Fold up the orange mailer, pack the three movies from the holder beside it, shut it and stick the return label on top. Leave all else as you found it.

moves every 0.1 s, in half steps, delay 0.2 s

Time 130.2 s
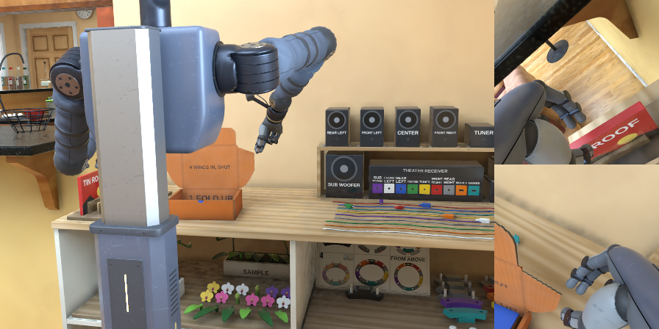C510 R507563704463593505513500599023t515527625i524565625m506566625r490540566l479539560e549479614 L359575702500600500597500477026t515474624i523433625m506433625r490460566l479461560e369557622

L499526499t500494499i500503499m500503499r500500498l500500499
Lt499500500i500501500m500501500r499500500l501500500
L501500499t500494499i500504499m500503499r500500499l500500499
Lt500501500i500499500m500499500r500500501l500500501
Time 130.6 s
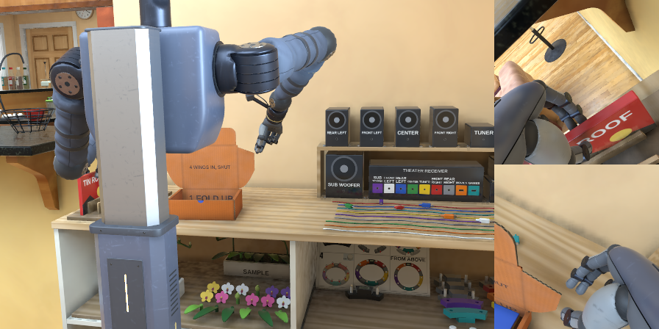C510 R507563704463593505513500599023t515527625i524565625m506566625r490540566l479539560e549479614 L358583702500600500597500476018t515469624i523437625m506436624r490460565l479461559e370559619

Lt501495499i500502499m500502499r500500499l500500499
Lt500499501i500502501m500503501r500500501l500500501
Lm500503501
Lt499500501i500502501m500503501
Lt500497500i500505500m500504500
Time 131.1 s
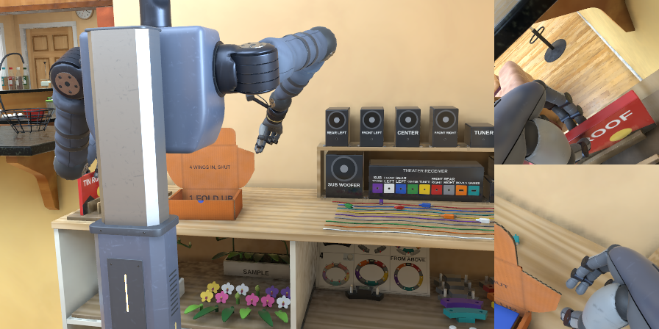C510 R507563704463593505513500599023t515527625i524565625m506566625r490540566l479539560e549479614 L359583702500600500597500476013t516466623i523439625m506438624r490460565l479461559e370559619

Lt500496500i500506500m500505500
Lt500499500i500501500m500501500
Lt500493498i499503499m500502499r500500499l501500499
Lt501485495i499505497m499504497r500500497l501500497
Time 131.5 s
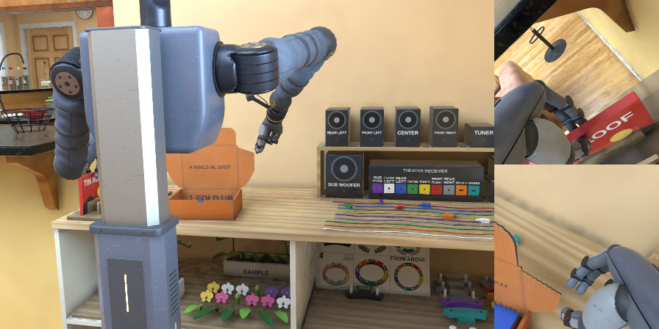C510 R507563704463593505513500599023t515527625i524565625m506566625r490540566l479539560e549479614 L359582702500600500597500476010t515467625i524442626m506442625r490460566l478461560e370559619

Lt502482493i499508496m499507496
Lt502483494r500500497
Li498510497m500508497r500500497l501500497
hold
